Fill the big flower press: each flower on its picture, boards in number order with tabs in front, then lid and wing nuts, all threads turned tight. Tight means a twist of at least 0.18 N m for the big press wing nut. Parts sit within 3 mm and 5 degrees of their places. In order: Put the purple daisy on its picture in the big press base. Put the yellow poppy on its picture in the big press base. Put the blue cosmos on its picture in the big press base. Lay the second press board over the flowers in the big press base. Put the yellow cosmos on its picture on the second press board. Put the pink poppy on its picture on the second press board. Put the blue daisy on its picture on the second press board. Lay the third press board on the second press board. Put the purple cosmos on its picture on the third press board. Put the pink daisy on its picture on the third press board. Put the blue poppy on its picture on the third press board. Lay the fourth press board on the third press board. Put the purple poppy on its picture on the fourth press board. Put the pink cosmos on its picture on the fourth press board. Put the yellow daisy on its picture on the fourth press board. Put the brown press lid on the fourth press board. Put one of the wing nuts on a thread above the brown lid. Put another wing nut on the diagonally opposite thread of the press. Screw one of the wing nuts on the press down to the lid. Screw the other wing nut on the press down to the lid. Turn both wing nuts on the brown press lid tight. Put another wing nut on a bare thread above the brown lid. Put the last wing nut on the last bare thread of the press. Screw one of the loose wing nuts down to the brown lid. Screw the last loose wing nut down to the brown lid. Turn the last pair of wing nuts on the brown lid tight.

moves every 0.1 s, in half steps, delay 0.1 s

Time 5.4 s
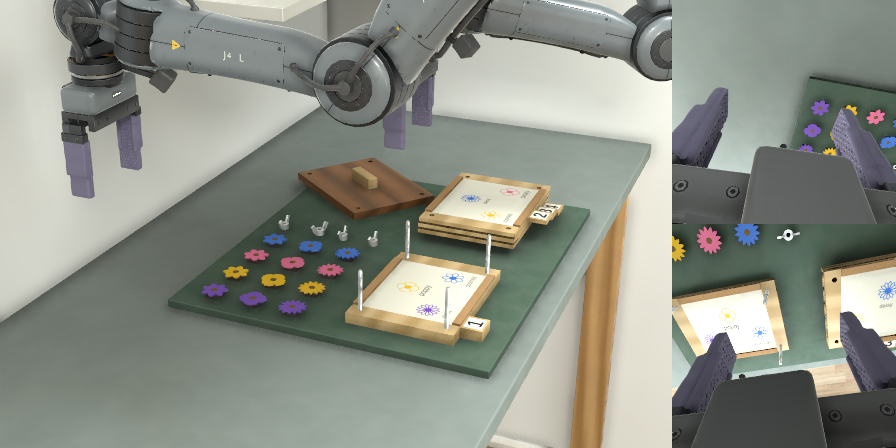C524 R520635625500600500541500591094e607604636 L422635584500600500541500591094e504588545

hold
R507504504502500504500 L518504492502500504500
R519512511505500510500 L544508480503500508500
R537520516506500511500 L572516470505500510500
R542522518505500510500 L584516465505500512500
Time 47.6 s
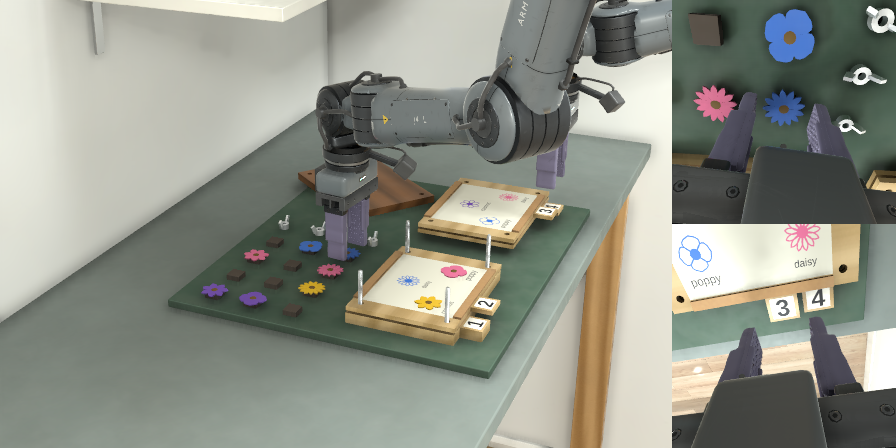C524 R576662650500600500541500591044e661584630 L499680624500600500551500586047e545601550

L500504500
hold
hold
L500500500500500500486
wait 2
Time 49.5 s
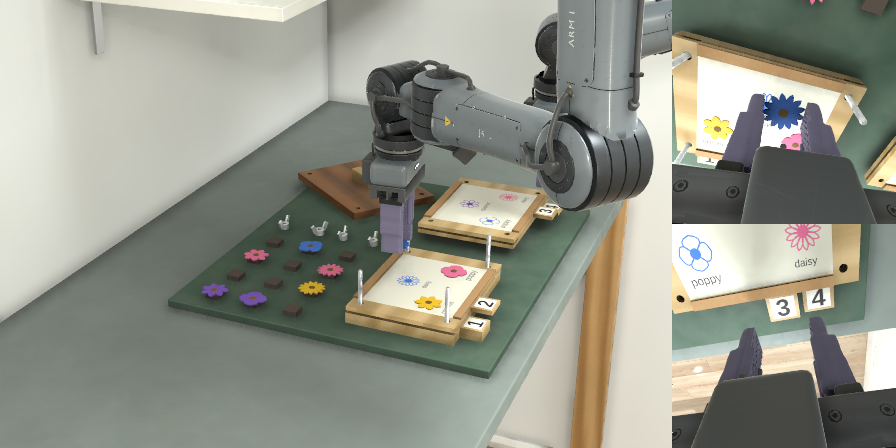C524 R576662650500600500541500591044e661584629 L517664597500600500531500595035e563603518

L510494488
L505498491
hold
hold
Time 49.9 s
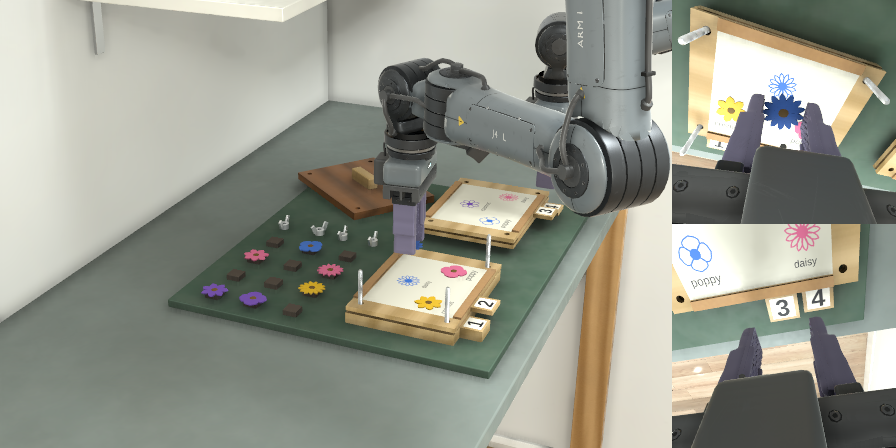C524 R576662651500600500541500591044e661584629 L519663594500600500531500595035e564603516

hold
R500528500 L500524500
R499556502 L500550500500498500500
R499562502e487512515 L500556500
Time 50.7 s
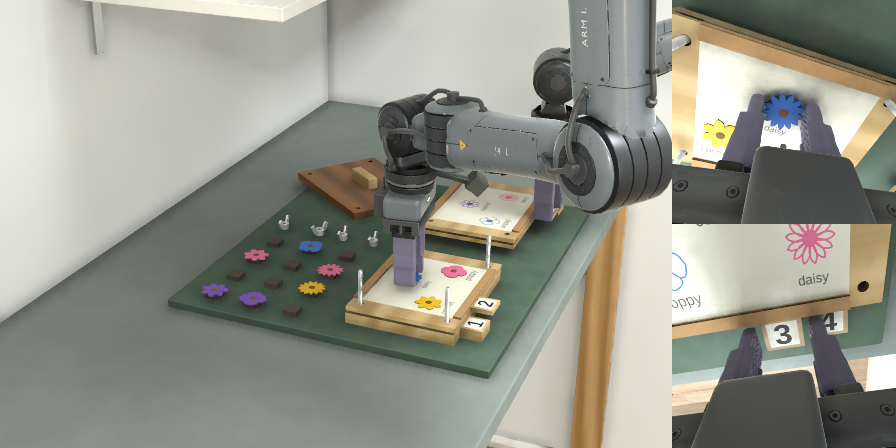C524 R576676651500600500541500591044e658587633 L519675594500600500530500595035e566603519

L500500500
hold
R500500500500500500480 L500500500500500500509
L500500500
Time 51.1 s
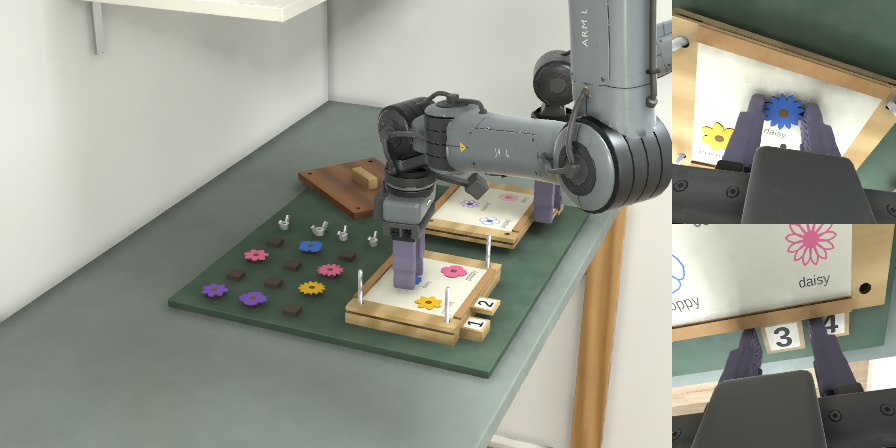C524 R576677651500600500541500591044e658587633 L519676594500600500530500595035e566603519

hold
hold
hold
hold
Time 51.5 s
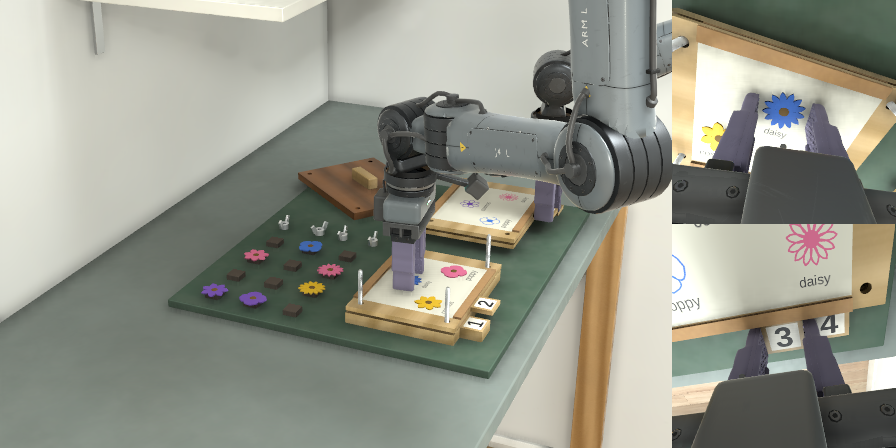C524 R576677651500600500541500591033e658587633 L519676594500600500530500595044e566603518

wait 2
R495472488 L484478500500502500503
R486446470 L463460500500506500500
R474440448 L431470504502508501500
R465450430500500503500 L407490504500510500500
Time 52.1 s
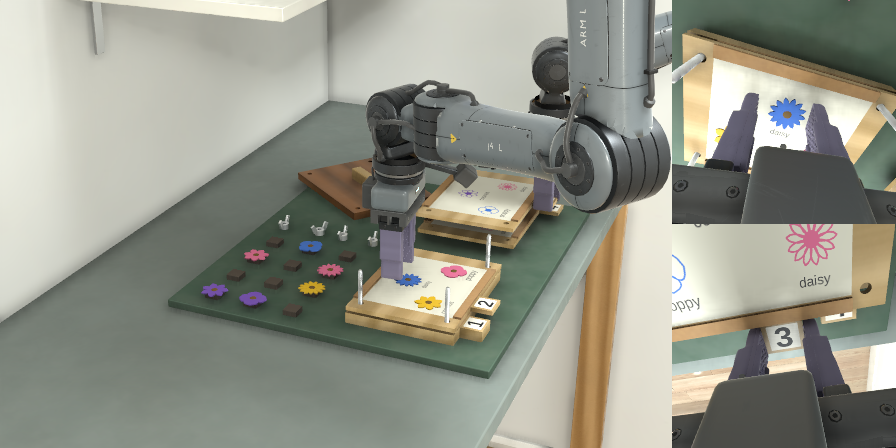C524 R574669646501600500541500591033e659586636 L514670594500600500533500595047e565603519

R462460419 L394498503500512500500
R461470413 L392500502500512500500
R461482408497500500500 L394502501500512500500
R459492407 L394502501499512502500
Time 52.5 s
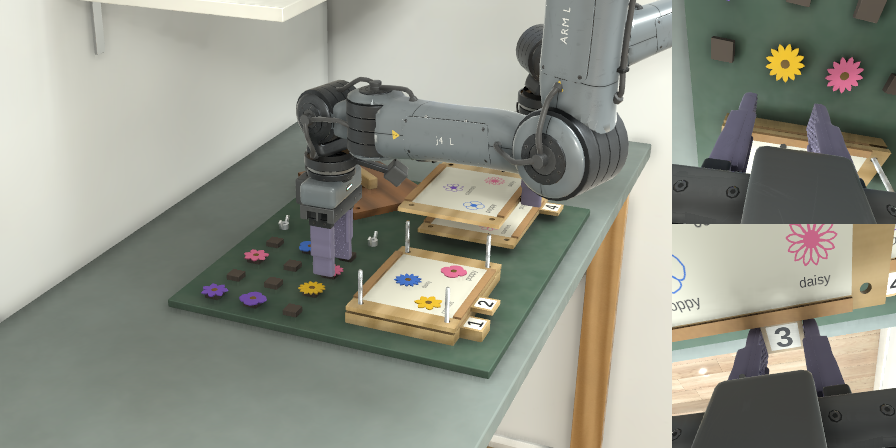C524 R565661626500600501541500591033e647592661 L488670594501600500542500591047e554604534

R458496405 L394502501499512502500
R458498405 L395500502500512500500
R458500405 L401500502500512500500
R456500407 L409502501502510501500
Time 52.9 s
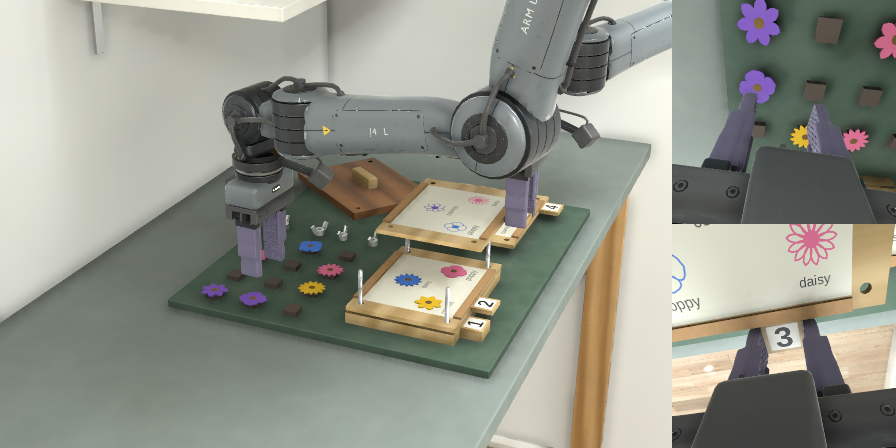C524 R558661608500600500541500591033e632598662 L467671595501600500549500587047e542602541

R461498413 L433502501502506501500
R468500424 L457500500
R478502446500500500500 L476500500
R486504467 L487500500
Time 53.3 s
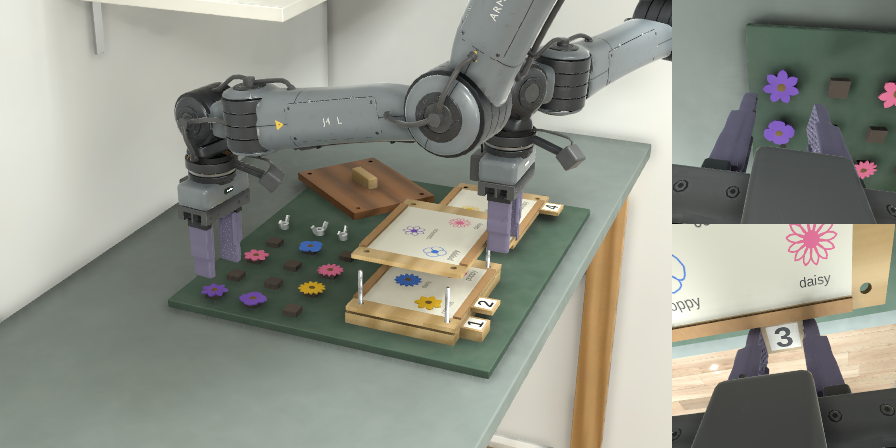C524 R550661590500600500541500591033e616603653 L454671595500600500553500585047e529598547

R493506483 L494500500
R497506492
hold
hold
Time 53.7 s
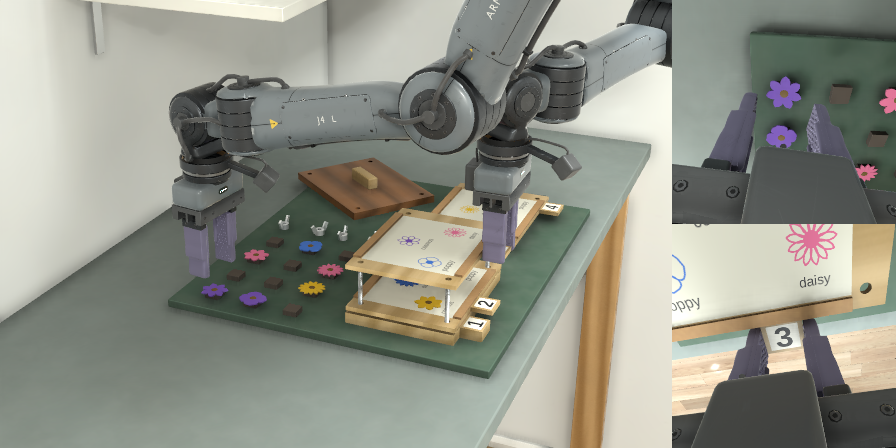C524 R548662586500600500541500591033e613604649 L453671595500600500553500585047e527597547

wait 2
R500504500
R500506500
R500508500
R500510500
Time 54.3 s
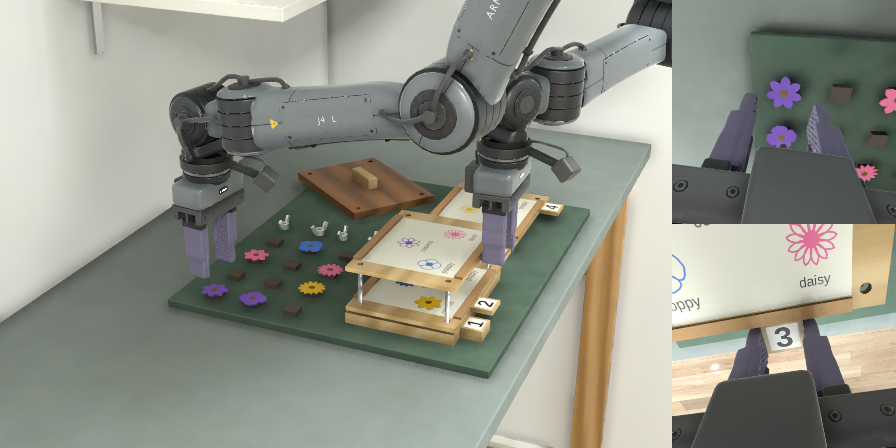C524 R548663586500600500541500591033e613604649 L453671595500600500553500585047e527597547

R500510500
R500510500
hold
hold
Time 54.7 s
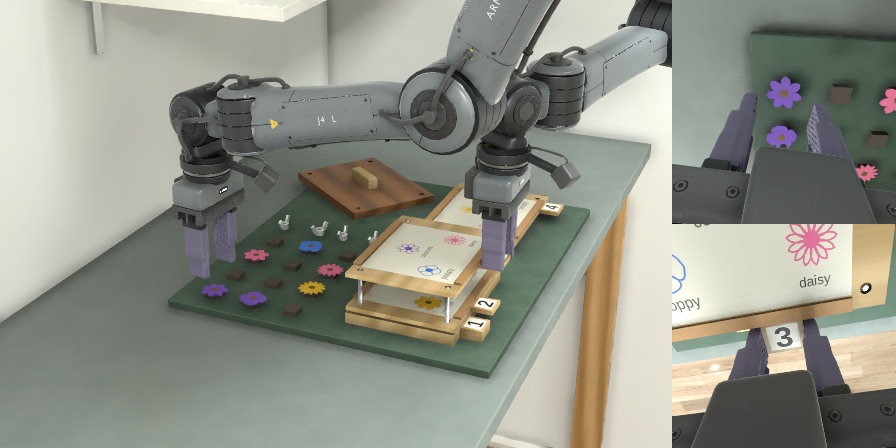C524 R548666586500600500541500591033e613604648 L453671595500600500553500585047e527597547

hold
R499516502 L500520500
R499534502 L502538501e484496497
R500538500 L503538500e484496497
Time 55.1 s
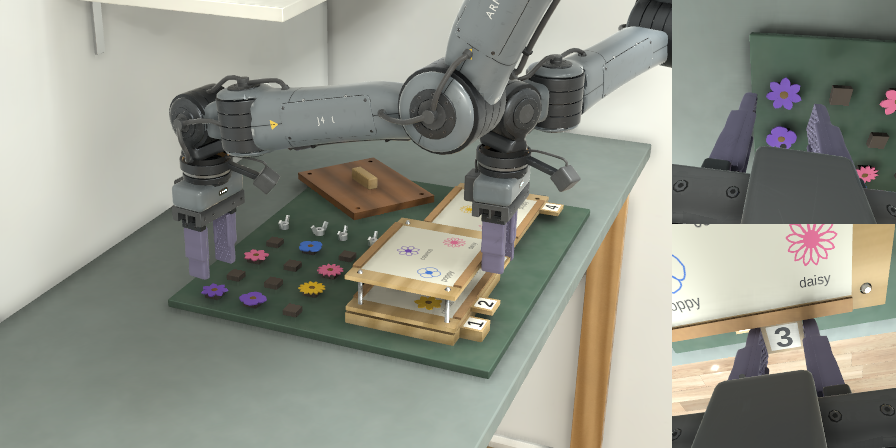C524 R548667586500600500541500591033e613604648 L453673595500600500553500585047e527597547

R498534499500500503500 L500530497e490496502
R500522500 L499520502
R500510500 L499512502500502500500
hold
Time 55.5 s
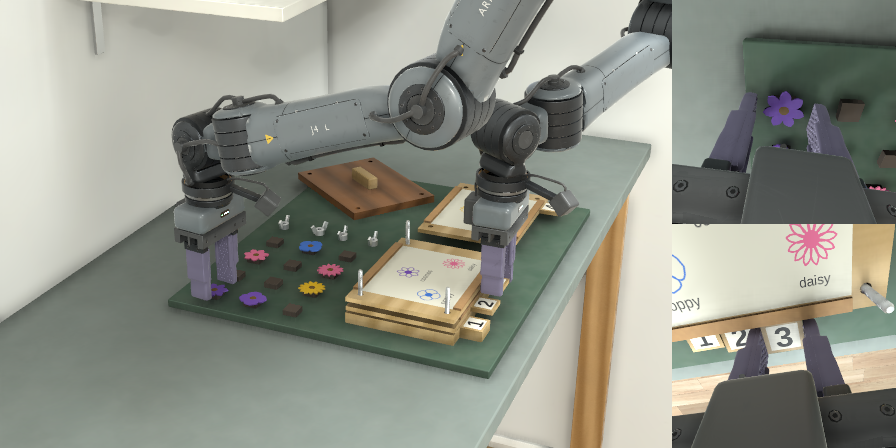C524 R548674586500600500541500591033e614604647 L453679595500600500552500585047e524596548

hold
R500500500500500500511 L500500500500500500486
hold
hold
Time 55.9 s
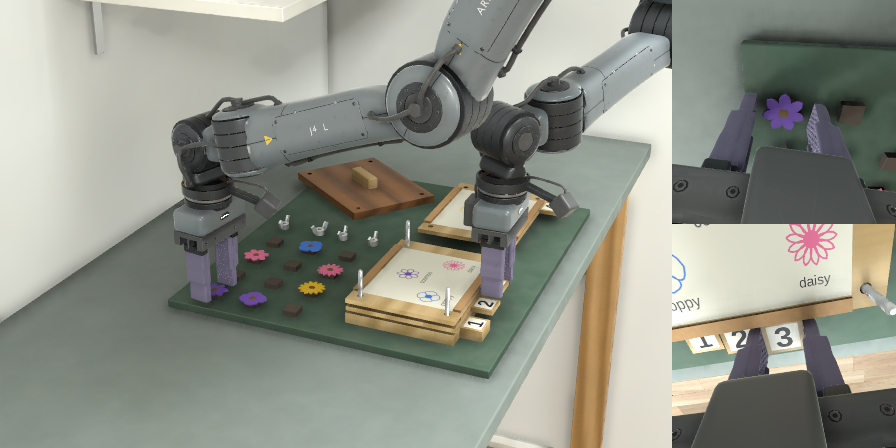C524 R548675586500600500541500591033e614604646 L453680595500600500553500585047e524596548

hold
hold
R499500502
hold
hold
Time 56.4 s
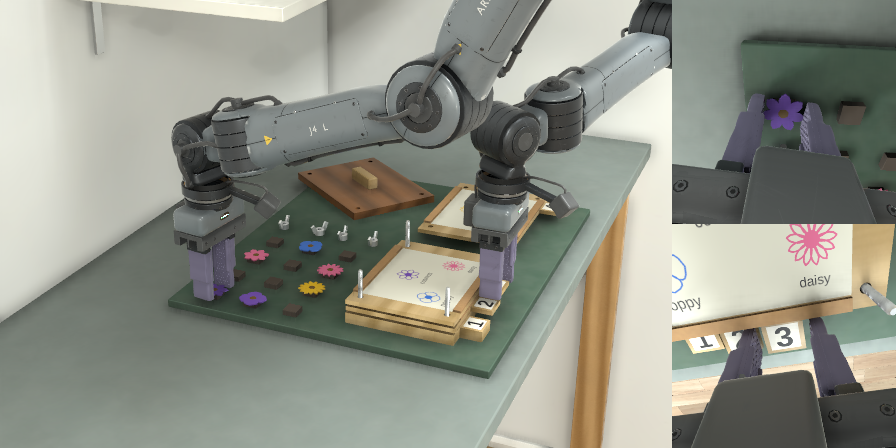C524 R548675586500600500541500591044e614604646 L453680595500600500553500585034e524596548

hold
R503470505 L521476500500496500500
R508442515 L548454499500494500500
R522448542 L578460499500492500500
R532468570 L596472499500488500500
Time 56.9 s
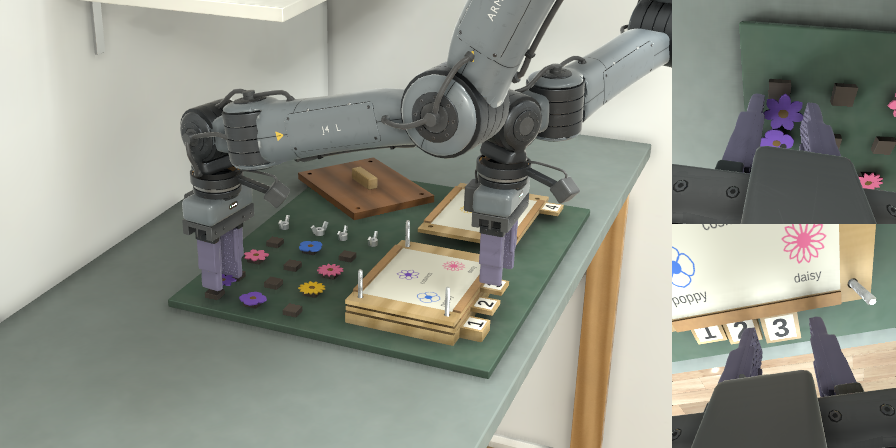C524 R549668588499600500541500591044e614604649 L457675595500600500551500586034e530599545

R540484588 L605478501500486500500
R541496591 L606478499500486500500
R539502589 L603478497498488499500
R541502591 L603478497498488499500
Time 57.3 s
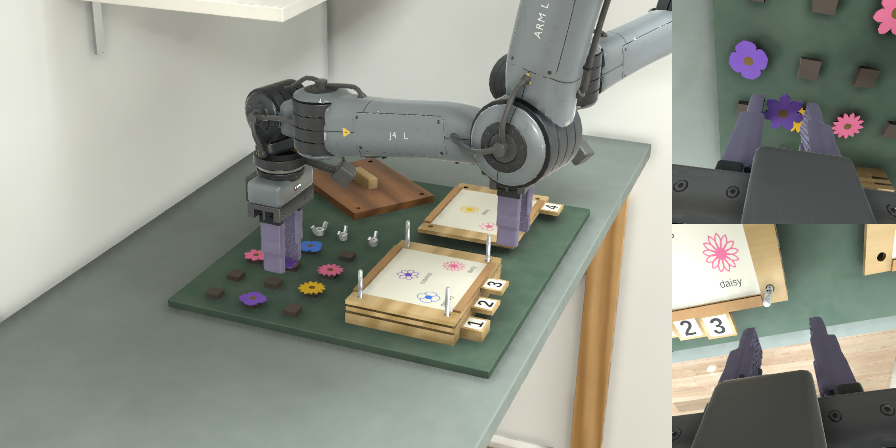C524 R558664608500600500541500591044e633598661 L482668594499600500542500591034e552604534

R539502592 L603478500500486500500
R539502589 L605478498501486498500
R538502588 L598480497500488497500
R536502590 L588482499498490499500
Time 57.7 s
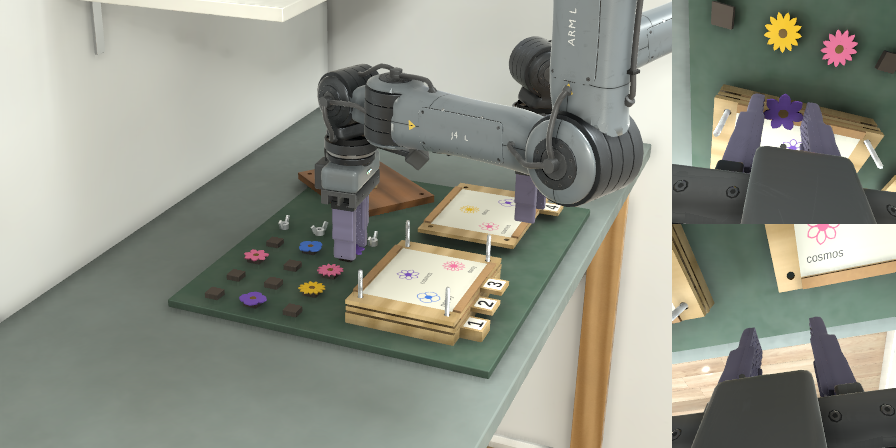C524 R567664628500600500541501591044e653590655 L505663594500600500532500595034e563604522

R536502590 L565486498500494500500
R536502590 L541490498500496500500
R535502585 L524496500
R531502574 L510498501
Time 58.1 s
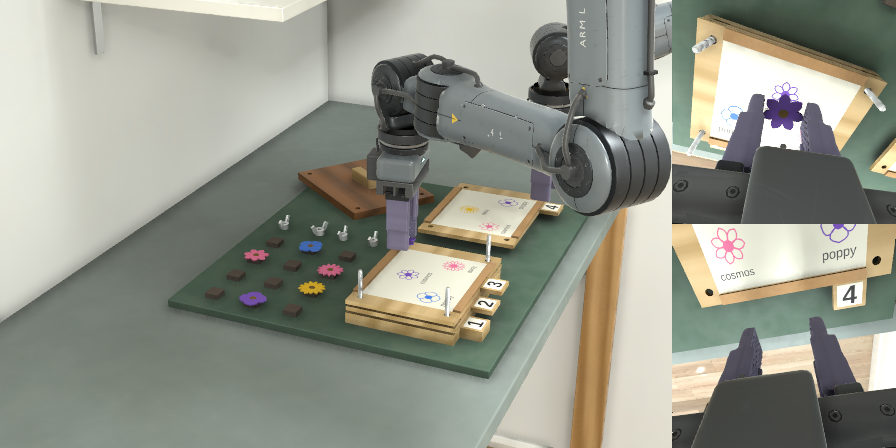C524 R575665648500600500541500591044e660584629 L518661594500600500528500596034e564603516

R524502552 L504498498
R514500533
R504500520
R502500510
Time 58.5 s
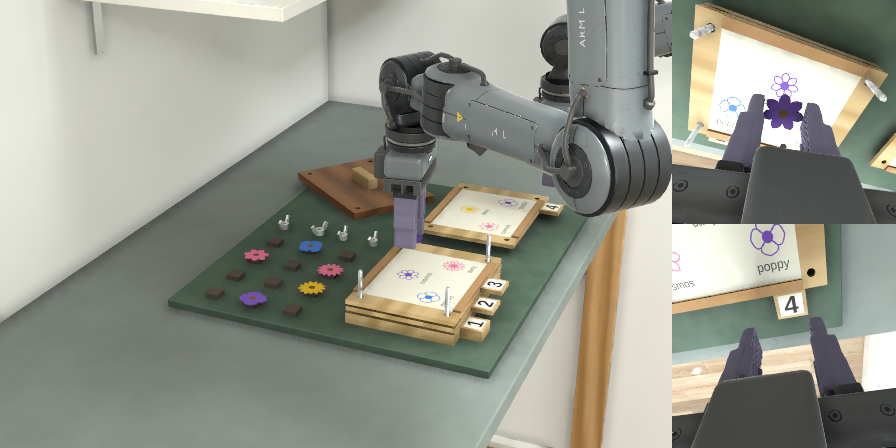C524 R580665659500600500541500591044e655584616 L519660594500600500528500596034e564602515

R502500504
hold
hold
hold
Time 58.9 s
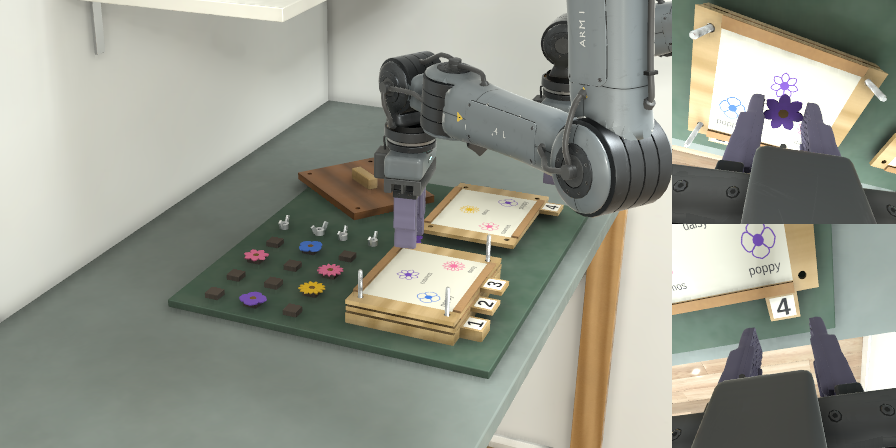C524 R580665660500600500541500591044e655584615 L519660594500600500528500596034e564602515

hold
L500528500
L500552500
L502556501500502500500
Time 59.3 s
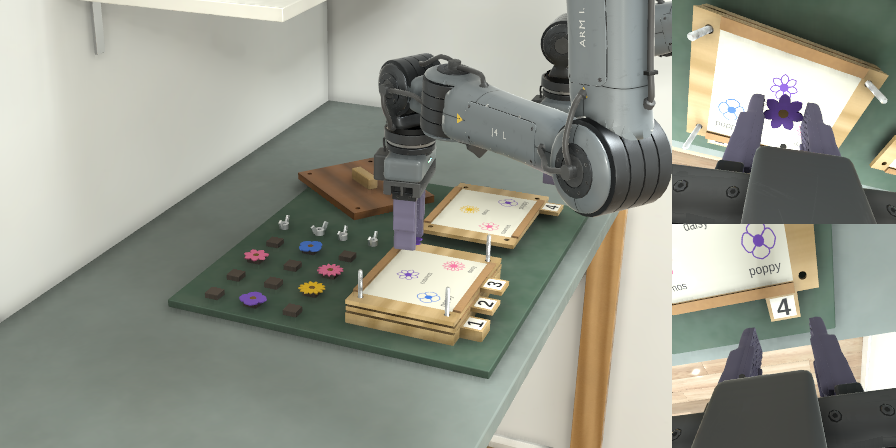C524 R580665659500600500541500591044e655584615 L519663594500600500528500596034e565602516

L499546502
L499528502
L500512500500500500509
L500504500
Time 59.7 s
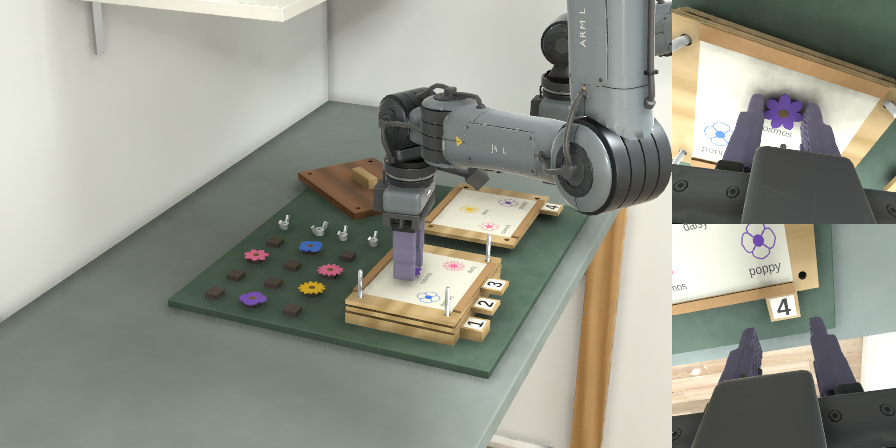C524 R580665659500600500541500591044e655584615 L519673594500600500529500596034e565603517

hold
hold
hold
hold
L490478505500502500500
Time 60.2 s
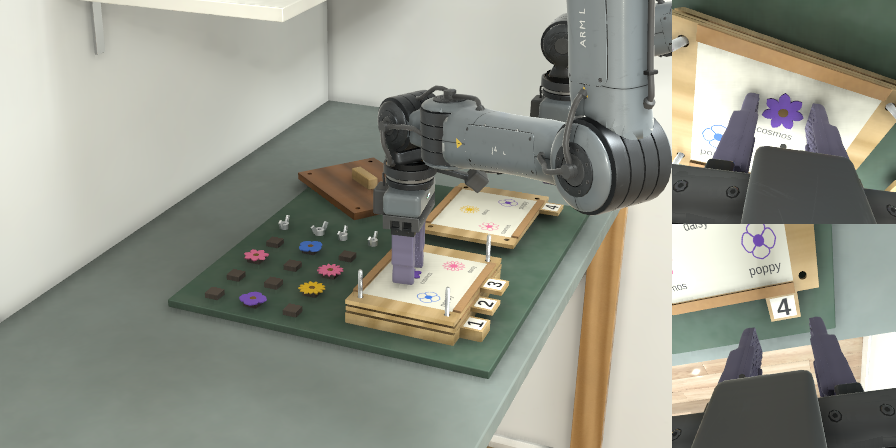C524 R580665659500600500541500591044e655584615 L519673594500600500529500596043e565603517

L477460514500504500500
L448470532502504501503
L428492543500506500500
L417504550500508500500
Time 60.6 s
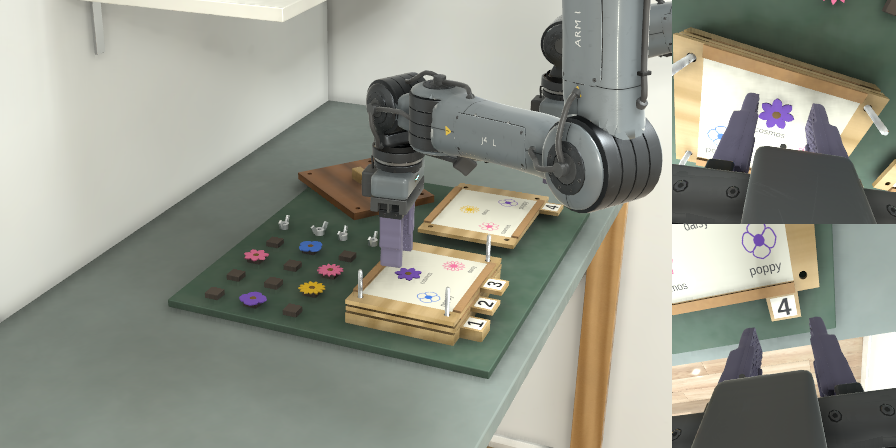C524 R580665659500600500541500591044e655584615 L513668597500600500531500595043e562604522

L420510550500508500500
L432514542500506500500
L446514532
L470510516
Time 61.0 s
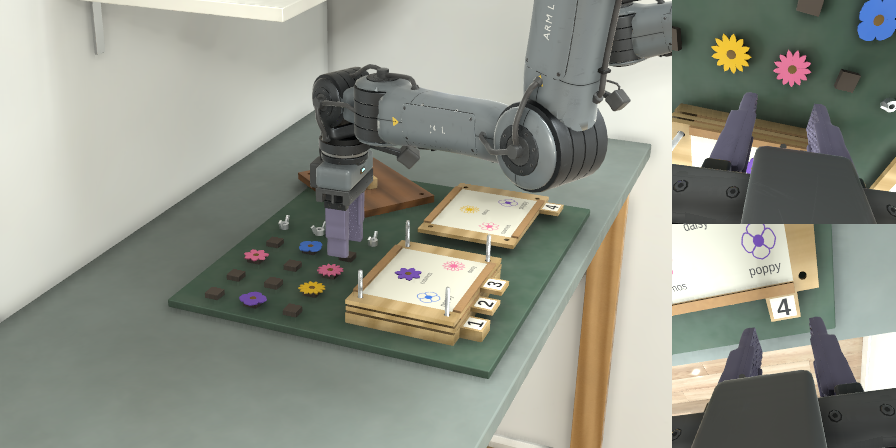C524 R580665660500600500541500591044e655584615 L496670608500600500536500593046e552604537

hold
hold
hold
L500518500
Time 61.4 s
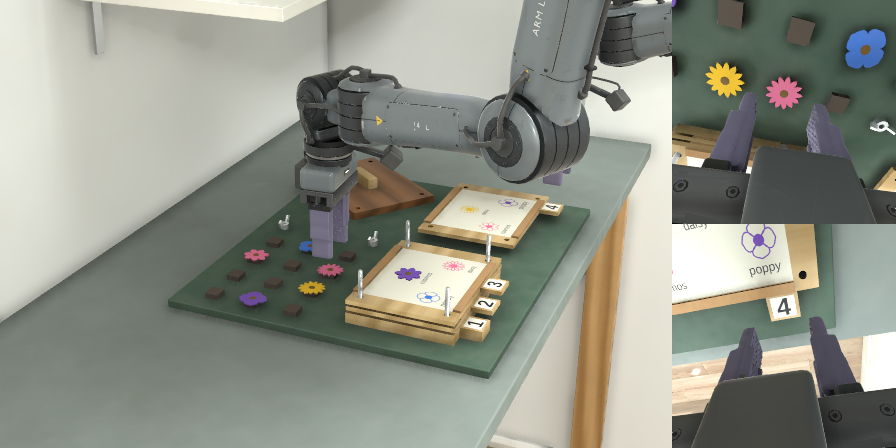C524 R580665659500600500541500591044e655584615 L492671610500600500536500593046e549603540

L500536500
L502538501
L500530500
L500520500
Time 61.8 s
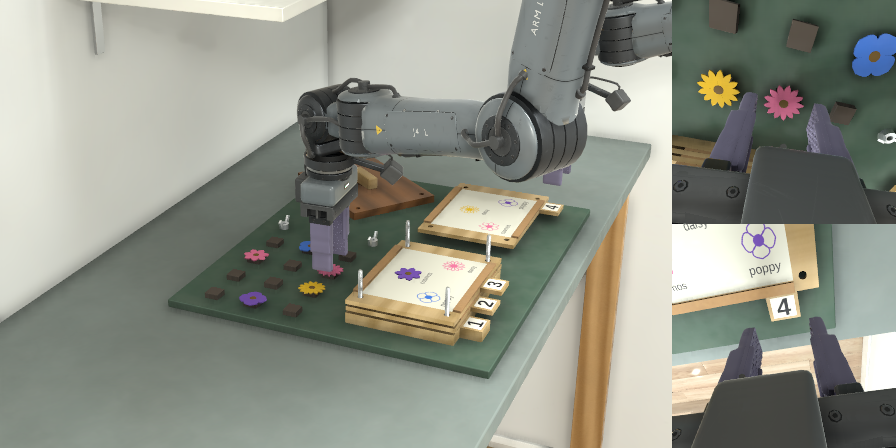C524 R580665659500600500541500591044e655584615 L492678610500600500536500593046e548603541

L500510500
L500504500
hold
hold
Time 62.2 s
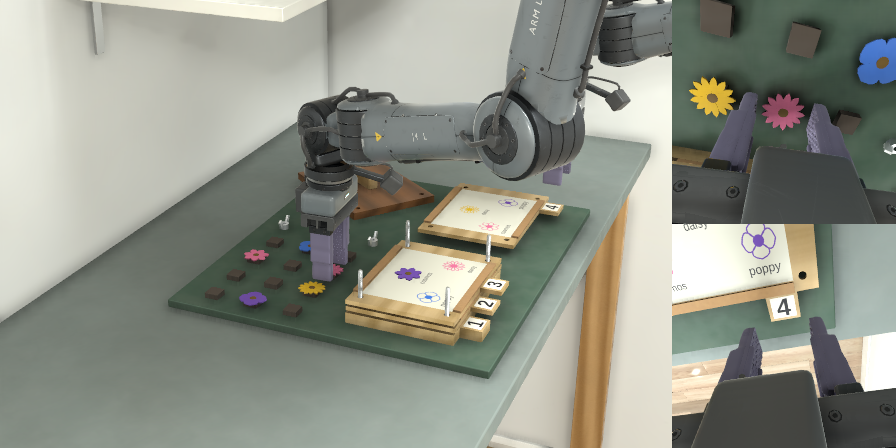C524 R580665659500600500541500591044e655584615 L492680610500600500536500593046e548603542

L500500500500502500486
hold
hold
hold
hold
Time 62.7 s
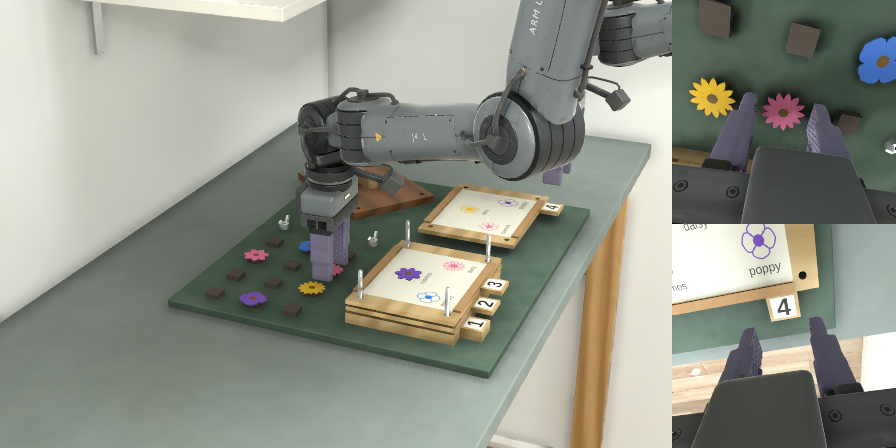C524 R580665659500600500541500591044e655584615 L492680610500600500537500593037e548603542

hold
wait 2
L515476497
L532452493500502500500
L554448486500504500500
